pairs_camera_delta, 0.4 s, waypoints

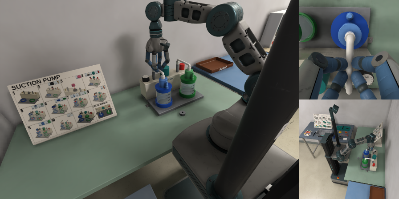R 44 -170 751, 9 80 59, -95 -11 30, 14, tips 0 -16 156, 19 0 157, 0 17 156, -16 0 156. Base. Camera 534, -9 -80 -59

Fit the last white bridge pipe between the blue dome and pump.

position x=-1 y=-12 z=-9 rotation rx=+0.1 ry=+0.0 rz=+0.1 grip=+35 thumb thumb_x=+0 thumb_y=-22 thumb_z=+1 index index_x=+21 index_y=+0 index_z=+0 middle middle_x=+0 middle_y=+22 middle_z=+1 ring ring_x=-22 ring_y=+0 ring_z=+1 | base forward=+0 left=+0 turn_left=+0.0
